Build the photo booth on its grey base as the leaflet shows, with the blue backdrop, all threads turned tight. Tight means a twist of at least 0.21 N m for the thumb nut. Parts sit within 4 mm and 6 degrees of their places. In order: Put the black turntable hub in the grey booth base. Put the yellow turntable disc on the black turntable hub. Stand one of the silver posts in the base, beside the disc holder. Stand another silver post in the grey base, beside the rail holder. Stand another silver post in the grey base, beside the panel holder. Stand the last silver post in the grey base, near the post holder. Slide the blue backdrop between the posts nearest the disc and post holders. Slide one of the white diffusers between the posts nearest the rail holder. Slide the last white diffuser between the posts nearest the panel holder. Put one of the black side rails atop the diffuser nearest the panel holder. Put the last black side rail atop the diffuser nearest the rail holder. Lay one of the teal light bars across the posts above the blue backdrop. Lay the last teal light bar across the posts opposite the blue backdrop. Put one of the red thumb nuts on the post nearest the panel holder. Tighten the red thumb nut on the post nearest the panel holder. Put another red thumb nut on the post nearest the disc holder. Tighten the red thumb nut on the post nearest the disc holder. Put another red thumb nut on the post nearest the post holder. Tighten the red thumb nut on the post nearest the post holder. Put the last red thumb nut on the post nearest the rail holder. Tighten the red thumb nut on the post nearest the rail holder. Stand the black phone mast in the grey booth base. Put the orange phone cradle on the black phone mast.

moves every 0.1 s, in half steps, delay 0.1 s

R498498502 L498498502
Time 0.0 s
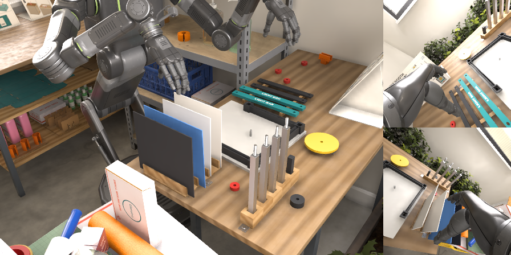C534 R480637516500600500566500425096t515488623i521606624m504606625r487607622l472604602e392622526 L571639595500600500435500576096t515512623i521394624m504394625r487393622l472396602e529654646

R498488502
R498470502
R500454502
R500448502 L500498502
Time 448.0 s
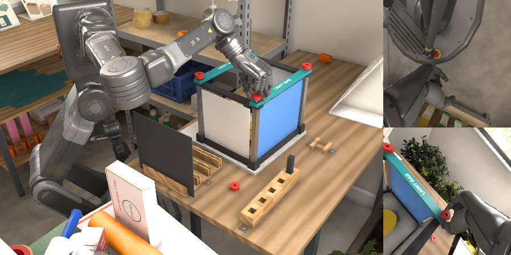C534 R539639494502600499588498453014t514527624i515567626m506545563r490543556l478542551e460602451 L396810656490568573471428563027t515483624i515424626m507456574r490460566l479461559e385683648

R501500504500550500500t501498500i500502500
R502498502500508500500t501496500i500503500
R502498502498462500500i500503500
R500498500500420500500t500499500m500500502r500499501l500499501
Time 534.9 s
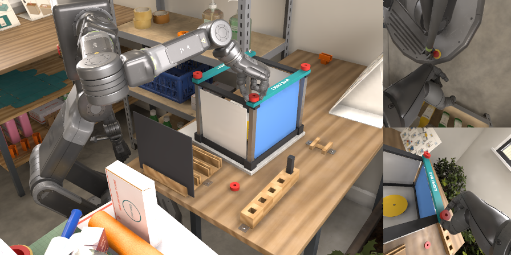C534 R537640494503600500600497501012t514528624i515565625m507544563r490541557l478542551e448597447 L396810656490568573471428563027t515483624i515424626m507456574r490460566l479461559e384684649

R502498502500536502500
R502498502500534502500
R501498504498534500500
R501498504498534500500
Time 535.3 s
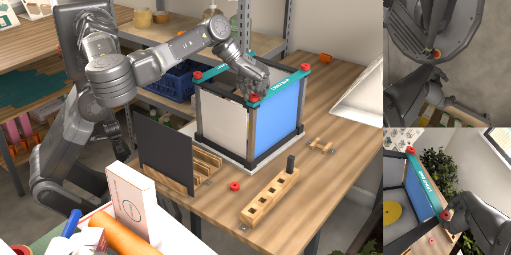C534 R537640494502600500597498477012t514528624i516565625m507545562r490542556l478542551e452599448 L396810656490568573471428563027t515483624i515424626m507456574r490460566l479461559e384684649

R501498504500536500500
R503498504500536502500
R501498504500534502500
R501498504500534502500
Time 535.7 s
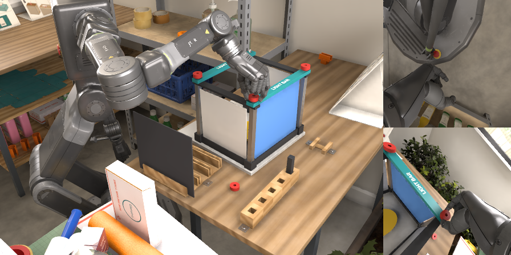C534 R537640494502600499589497454012t514528624i515565625m507545562r490542556l478542551e458602451 L396810656490568573471428563027t515483624i515424626m507456574r490460566l479461559e384684649

R502498502498534500500
R502498502498536500500
R502498502500536500500
R502498502500534502500e534508519
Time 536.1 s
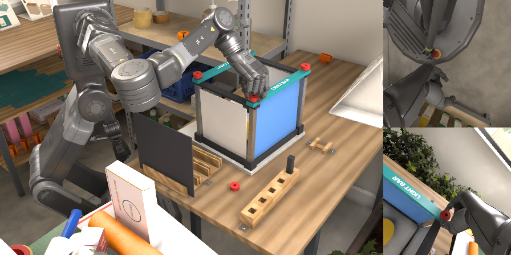C534 R537640494502600498576497435012t514528624i516565625m507545562r490542556l478542551e465606454 L396810656490568573471428563027t515483624i515424626m507456574r490460566l479461559e384684649

R501498504500522502500
Rt505532487i505470487r500501499
Rt505525491i504476491
Rt504519494i503482494l500501499
